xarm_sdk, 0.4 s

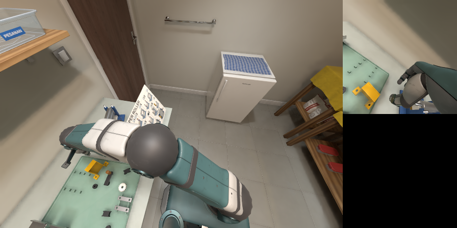R 107 666 220, -1 -5 -100, 10 99 -5, 19, tips 15 23 124, 16 71 125, 6 43 74. Base. Camera 13 189 803, 59 13 -80, 21 -98 0
arm.set_servo_cartesian([107.1, 665.7, 219.6, -176.9, -0.3, 174.1])
arm.set_gripper_position(168)
arm.move_thumb(15.3, 23.0, 124.1)
arm.move_index(15.6, 70.6, 125.0)
arm.move_middle(6.1, 43.3, 74.3)
base.move(0.0, 0.0, 0.0)

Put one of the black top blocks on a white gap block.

arm.set_servo_cartesian([103.1, 616.7, 186.7, -179.9, -8.2, 163.5])
arm.set_gripper_position(169)
arm.move_thumb(15.4, 22.7, 124.2)
arm.move_index(15.5, 70.7, 125.0)
arm.move_middle(6.0, 43.3, 74.4)
